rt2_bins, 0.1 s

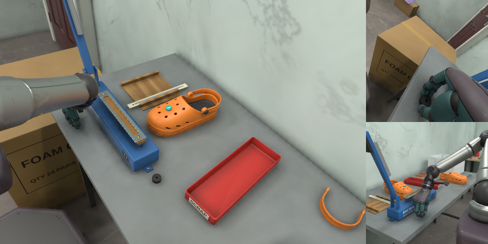R 364 12 818, 0 0 -100, 11 99 0, 18, tips 15 30 124, 24 60 125, 6 65 125, -10 43 55, -22 42 50. Camera 144 -644 1468, 54 47 -70, 73 -68 9

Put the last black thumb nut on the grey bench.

0 128 128 128 128 129 127 247 128 126 129 129 129 128 128 129 129 128 128 128 128 128 128
